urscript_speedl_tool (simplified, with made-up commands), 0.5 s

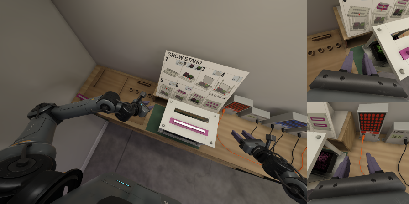R 497 649 58, 0 71 71, 100 0 0, 50. L -24 624 222, 49 76 42, 65 0 -76, 30. Base. Head 20 69. Camera 854, 0 93 36, 100 0 0

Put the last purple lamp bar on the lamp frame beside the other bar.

right: speedl(in_tool([0.000, 0.000, 0.000, 0.00, 0.00, 0.00]), a=5)
right: rq_move(120)
left: speedl(in_tool([-0.094, -0.156, -0.012, 0.46, -0.04, -0.55]), a=5)
left: rq_move(173)
set_base([0.000, 0.000, 0.000])
set_head([0.00, 0.00])
